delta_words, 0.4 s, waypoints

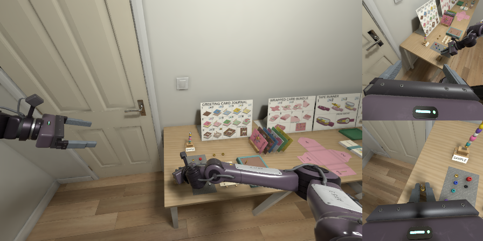R -10 623 339, -34 77 55, 85 0 52, 14. L -335 315 313, 62 62 48, 59 5 -81, 110. Base. Camera 734, 0 63 78, 100 0 0

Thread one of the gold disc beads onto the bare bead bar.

R down 48 tipaway 1 open 11 L away 1 B500500500
